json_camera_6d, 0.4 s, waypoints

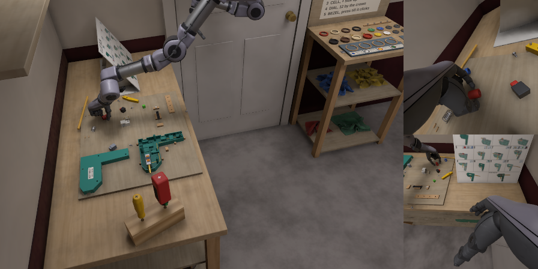R -45 -493 1705, 35 91 21, -91 28 31, 96, tips 15 -12 123, 26 105 124, 5 106 125, -16 106 122, -40 102 103. L -463 -85 1523, 2 72 69, 87 33 -36, 17, tips 15 -24 124, 22 -69 125, 5 -44 74, -11 -40 66, -27 -38 59. Base. Camera 1846, -4 -73 -68
{"right": {"position": [-0.045, -0.493, 1.705], "rotation": [-0.224, 0.296, -0.928, -0.908, 0.283, 0.310], "gripper": 0.096, "thumb": [0.015, -0.012, 0.123], "index": [0.026, 0.105, 0.124], "middle": [0.005, 0.106, 0.125], "ring": [-0.016, 0.106, 0.122], "little": [-0.040, 0.102, 0.103]}, "left": {"position": [-0.463, -0.085, 1.523], "rotation": [0.488, -0.607, 0.627, 0.873, 0.325, -0.365], "gripper": 0.017, "thumb": [0.015, -0.024, 0.124], "index": [0.022, -0.069, 0.125], "middle": [0.005, -0.044, 0.074], "ring": [-0.011, -0.040, 0.066], "little": [-0.027, -0.038, 0.059]}, "base": [0.000, 0.000, 0.000]}

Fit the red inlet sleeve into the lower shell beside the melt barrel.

{"right": {"position": [-0.044, -0.493, 1.705], "rotation": [-0.224, 0.297, -0.928, -0.908, 0.283, 0.310], "gripper": 0.096, "thumb": [0.015, -0.012, 0.123], "index": [0.026, 0.105, 0.124], "middle": [0.005, 0.106, 0.125], "ring": [-0.016, 0.106, 0.122], "little": [-0.040, 0.102, 0.103]}, "left": {"position": [-0.462, -0.085, 1.524], "rotation": [0.488, -0.607, 0.627, 0.873, 0.325, -0.365], "gripper": 0.012, "thumb": [0.015, -0.027, 0.124], "index": [0.022, -0.065, 0.125], "middle": [0.005, -0.044, 0.074], "ring": [-0.012, -0.040, 0.065], "little": [-0.027, -0.038, 0.059]}, "base": [0.000, 0.000, 0.000]}
